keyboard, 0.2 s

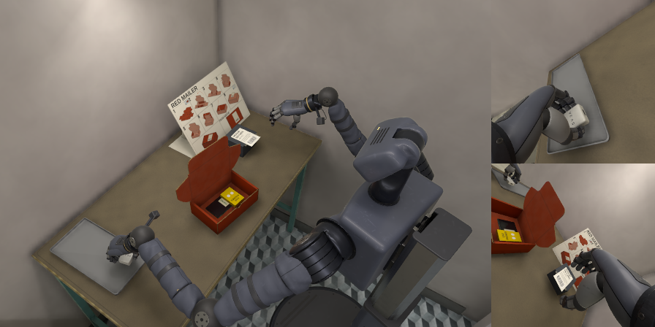R 169 947 1112, -24 95 20, -97 -26 4, 63, tips 15 8 125, 21 86 125, 4 86 125, -12 86 122, -27 88 109. L -389 1148 637, -2 100 1, 94 2 -33, 37, tips 16 -19 124, 21 -71 126, 4 -72 125, -13 -72 121, -28 -68 110. Base. Camera 2019, 2 73 69, 100 -2 0

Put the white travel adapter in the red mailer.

R> x1 L> d28 r12 w12 e2 l1 x15 thumb 0 -1 -1 middle 0 -1 0
